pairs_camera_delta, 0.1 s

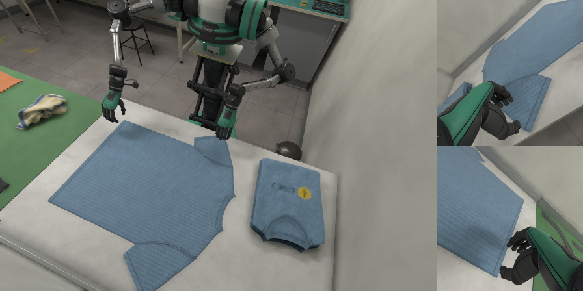R -502 -146 1031, -8 57 82, -38 74 -56, 42, tips 15 18 124, 21 75 126, 4 75 125, -12 76 122, -27 78 109. L 15 -66 1020, -8 58 81, 38 -74 56, 42, tips 15 -18 124, 21 -75 125, 4 -75 125, -12 -76 122, -27 -78 109. Base. Camera 856, 7 -58 -81

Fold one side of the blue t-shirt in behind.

R: position x=-3 y=+10 z=+14 rotation rx=-0.2 ry=-0.1 rz=+0.1 grip=-1 thumb thumb_x=+0 thumb_y=+0 thumb_z=+0 index index_x=+0 index_y=+0 index_z=+0 ring ring_x=+0 ring_y=+0 ring_z=+0 little little_x=+0 little_y=+0 little_z=+0 | L: position x=-2 y=+7 z=+10 rotation rx=+0.0 ry=-0.3 rz=-0.4 grip=+1 thumb thumb_x=+0 thumb_y=+0 thumb_z=+0 index index_x=+0 index_y=+0 index_z=+0 middle middle_x=+0 middle_y=+0 middle_z=+0 ring ring_x=+0 ring_y=+1 ring_z=+0 little little_x=+0 little_y=+0 little_z=+0
